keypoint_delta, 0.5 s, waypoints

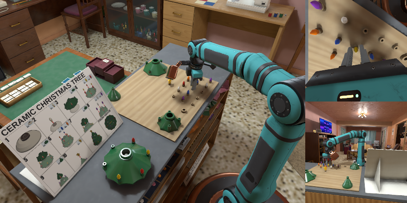R 211 778 978, 0 100 0, 10 0 -99, 22. Camera 812, 0 67 74, 100 1 0

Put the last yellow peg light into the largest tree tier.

R500500501502500485499499513
